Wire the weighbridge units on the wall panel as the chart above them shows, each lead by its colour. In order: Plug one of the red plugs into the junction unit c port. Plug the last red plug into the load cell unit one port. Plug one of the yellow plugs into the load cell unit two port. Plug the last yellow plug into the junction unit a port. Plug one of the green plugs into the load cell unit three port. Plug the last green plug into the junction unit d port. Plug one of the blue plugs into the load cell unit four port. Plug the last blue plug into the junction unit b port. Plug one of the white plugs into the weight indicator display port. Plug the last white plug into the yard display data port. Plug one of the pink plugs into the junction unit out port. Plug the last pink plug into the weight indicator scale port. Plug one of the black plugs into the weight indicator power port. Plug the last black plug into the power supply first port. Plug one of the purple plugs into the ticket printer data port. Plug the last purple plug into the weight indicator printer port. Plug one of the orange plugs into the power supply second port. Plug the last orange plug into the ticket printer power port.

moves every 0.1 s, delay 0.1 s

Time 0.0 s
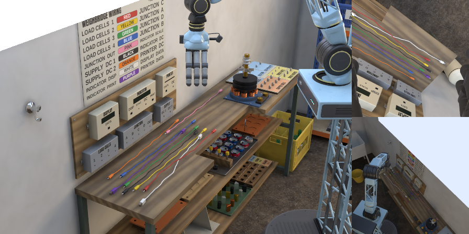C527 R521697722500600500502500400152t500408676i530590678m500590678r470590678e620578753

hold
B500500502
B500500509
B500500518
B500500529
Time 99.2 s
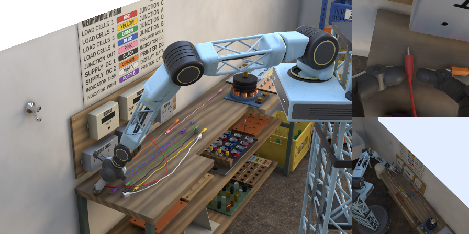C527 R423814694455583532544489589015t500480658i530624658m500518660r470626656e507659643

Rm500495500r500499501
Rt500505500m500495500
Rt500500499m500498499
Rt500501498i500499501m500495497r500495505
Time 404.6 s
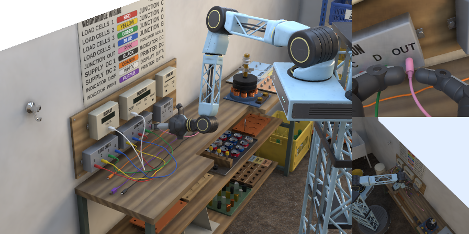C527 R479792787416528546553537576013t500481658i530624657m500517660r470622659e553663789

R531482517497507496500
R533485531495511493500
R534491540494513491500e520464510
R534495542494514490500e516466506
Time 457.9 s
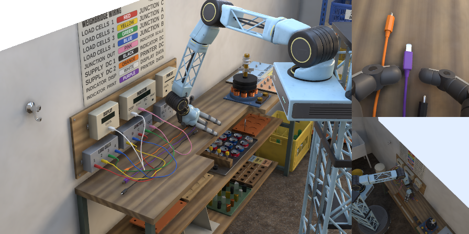C527 R528813828537576553587491451023t500475659i530624657m500522660r470625657e546655784

R502475468495505502500t500505497i500497503m500493497r500495504
R502478459494507503500t500504499i500501500m500498500r500501500
R500484459494508503500t500501499i500500501m500498500r500500501
R497498469495507503500t500504498i500495504m500494498r500497503
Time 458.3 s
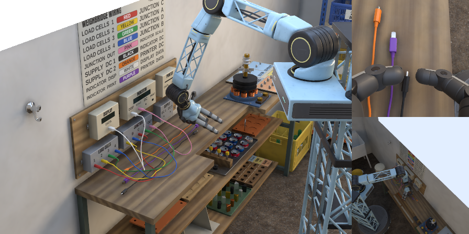C527 R529803815538581546584491446015t500479657i530624657m500518659r470623658e548643784

R492511482496505502500t500501500i500500499m500499501r500501499
R491518496t500502499i500501499m500497499r500499500
R492517503t500506498i500502498m500492497r500499500
R496511503t500500501i500506495m500500501r500504496
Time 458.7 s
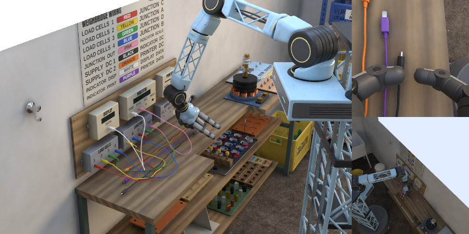C527 R527807809538583540581491442011t500481657i530619662m500515658r470620661e548644784

Rt500500501m500503502r500505496
Rt500498502i500505496r500506495
Ri500503497r500505496
Rr500504496
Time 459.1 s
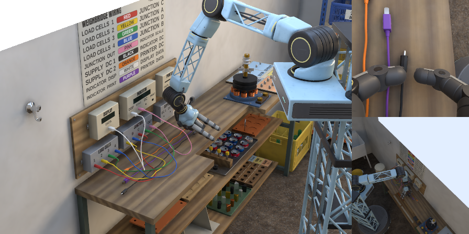C527 R526809810538583540581491442010t500482658i530623658m500516660r470621660e547647784

R498503502
R496507504500501500500
R495510504
R496511503500501501500
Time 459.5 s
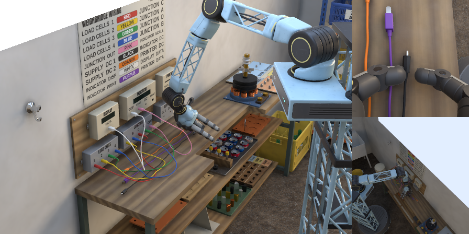C527 R525811811539583539580491441011t500481658i530624657m500516660r470624657e547649784

R498510501
R500509500
R500506500e502507502
hold
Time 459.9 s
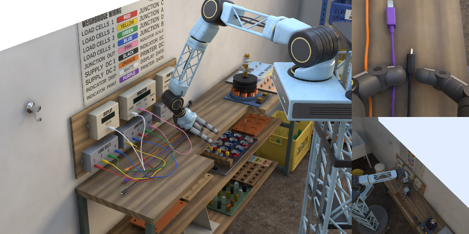C527 R524815812538584539580492440011t500482657i530624657m500516660r470625657e547653784

hold
hold
Rt500501501m500498501
Rt500504501m500496501
